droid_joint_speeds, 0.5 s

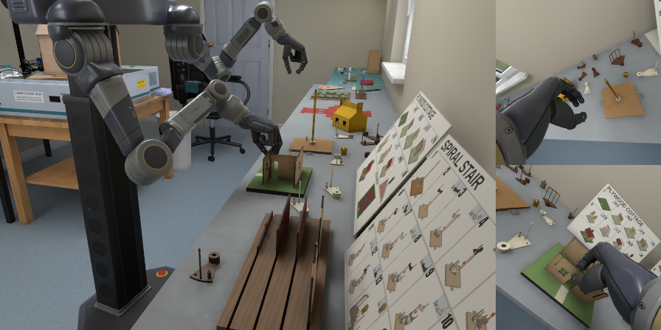R joints -2 37 -70 100 -7 -83 56, 425 125 80, 22 8 -97, 91 35 24, 0, tips 16 39 123, 17 54 124, 6 52 125, -9 40 59, -21 38 54. L joints 95 70 -45 105 62 -101 19, 359 522 281, 2 -1 -100, -87 -49 -1, 18, tips 15 -30 125, 23 -63 125, 6 -63 125, -10 -40 66, -21 -39 60. Torso joints 560. Base. Camera 817 -878 438, -40 85 -35, 91 42 0

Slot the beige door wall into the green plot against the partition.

[-0.02, 0.02, 0.02, 0.02, 0.02, -0.04, -0.01, 0.82, -0.002, -0.017, 0.003, 0.009, 0.017, 0.002, -0.001, 0.020, 0.001, 0.000, 0.000, 0.007, -0.003, 0.001, 0.006, 0.01, 0.00, 0.00, 0.01, 0.00, 0.00, 0.00, 0.82, 0.000, 0.000, 0.000, 0.000, 0.000, 0.000, 0.000, 0.000, 0.000, 0.000, 0.000, 0.000, 0.000, 0.000, 0.000, 0.001, 0.000, 0.000, 0.000]
